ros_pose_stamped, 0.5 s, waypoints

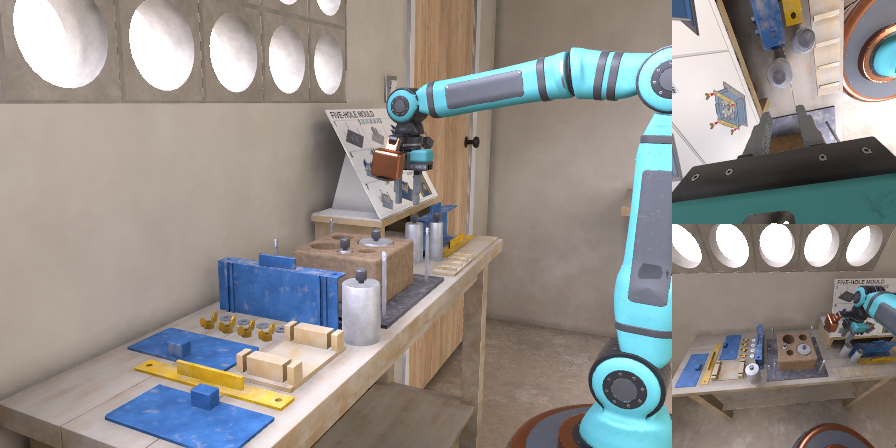R 558 -152 160, 0 0 -100, -98 19 0, 34. Camera 304 1252 385, 29 -94 -20, -96 -30 -1
pose: {position: {x: 0.5582, y: -0.1521, z: 0.1596}, orientation: {x: 0.637, y: -0.771, z: 0.000, w: 0.001}}
gripper: {position: 0.0344}

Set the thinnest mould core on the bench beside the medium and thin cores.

pose: {position: {x: 0.6037, y: 0.0439, z: 0.1756}, orientation: {x: 0.637, y: -0.771, z: -0.001, w: 0.000}}
